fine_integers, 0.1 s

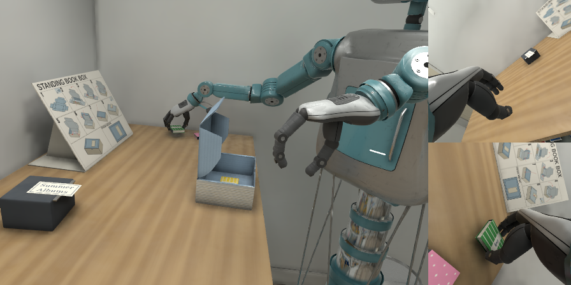R 360 -755 40, -5 -40 -91, 99 -13 0, 50, tips 16 12 124, 21 78 125, 4 77 125. L 546 161 256, 29 -12 -95, -88 34 -31, 42, tips 15 -18 124, 21 -76 125, 4 -75 126. Base. Camera 912 503 439, -49 -81 -32, -87 49 8
36046,-75452,3987,21250,18677,-4498,5037,1565,1233,12433,2112,7798,12528,365,7742,12537,54645,16115,25556,-16582,24238,-3921,4203,1515,-1823,12412,2099,-7553,12541,384,-7501,12556,0,0,0

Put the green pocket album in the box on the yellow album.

36056,-75467,5243,21247,18680,-4500,3546,1645,2917,12231,2078,6689,12345,386,7137,12423,54648,16118,25550,-16586,24238,-3929,4210,1516,-1763,12434,2106,-7615,12538,386,-7518,12561,-1,-1,0
